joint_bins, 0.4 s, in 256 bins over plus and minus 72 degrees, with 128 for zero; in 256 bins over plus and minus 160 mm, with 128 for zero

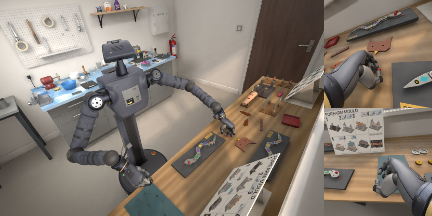R joints 11 42 -13 116 48 -57 55, 533 -199 91, 14 65 -75, 98 -21 0, 6, tips 17 32 107, 18 62 108, 7 43 74, -10 40 66, -21 39 60. L joints 35 57 -43 85 44 -50 54, 611 405 1, 10 -22 -97, -91 -41 0, 1, tips 18 -34 107, 19 -56 109, 6 -43 74, -10 -40 66, -21 -39 60. Torso joints 731. Base. Camera 963 -403 824, -66 50 -56, 65 75 -9

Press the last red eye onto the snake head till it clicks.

128 128 128 128 128 128 128 16 128 128 128 128 128 128 128 128 128 128 128 128 128 128 128 131 130 126 131 129 127 130 1 128 126 126 129 130 126 128 129 125 128 128 126 128 128 126 128 128 128 128
